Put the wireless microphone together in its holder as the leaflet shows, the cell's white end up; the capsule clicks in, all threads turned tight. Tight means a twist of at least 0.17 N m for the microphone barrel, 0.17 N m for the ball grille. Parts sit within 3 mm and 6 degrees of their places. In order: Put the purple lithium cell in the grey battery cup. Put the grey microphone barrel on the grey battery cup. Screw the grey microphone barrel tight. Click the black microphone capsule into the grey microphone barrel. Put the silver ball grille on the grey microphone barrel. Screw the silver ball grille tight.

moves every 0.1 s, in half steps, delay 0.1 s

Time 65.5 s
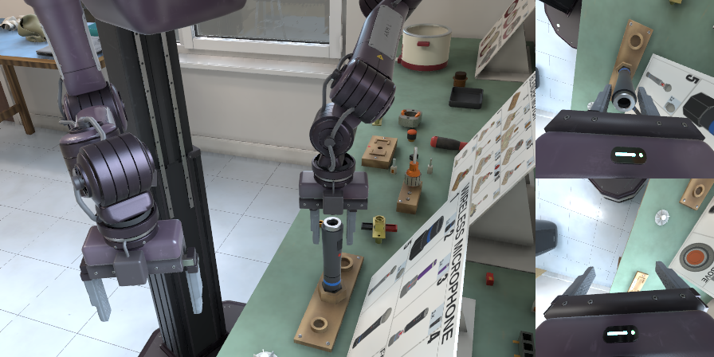C531 R454623371500600500600500504110e421586453 L520643428500600500599500489047e553555491

L499498502500502500483
hold
L499500502500500500500
hold
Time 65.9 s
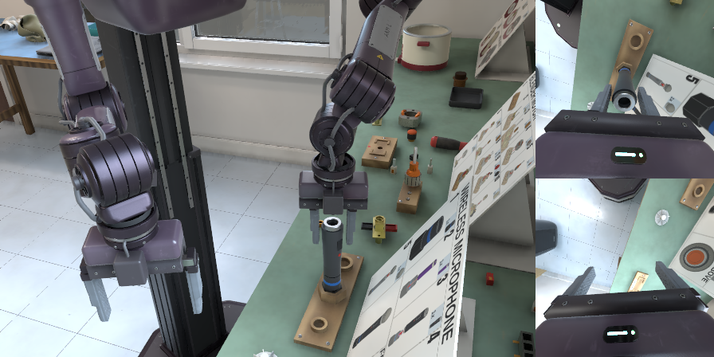C531 R454623371500600500600500504110e421586453 L520643428500600500599500488038e553555491

hold
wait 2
L500498504500500500490
hold
hold
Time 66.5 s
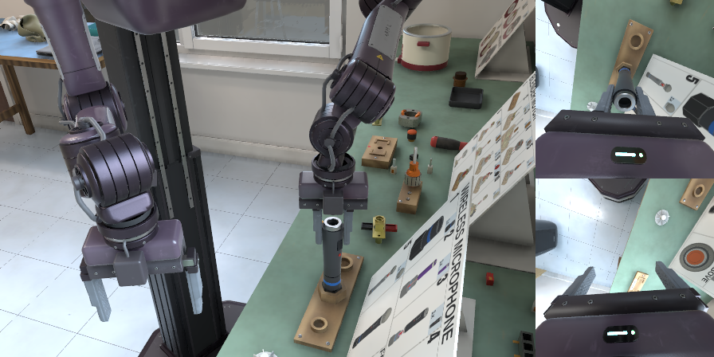C531 R454623371500600500600500504110e421586453 L520643428500600500599500489037e553555491

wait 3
L498500504
hold
hold
L500500504500526500500
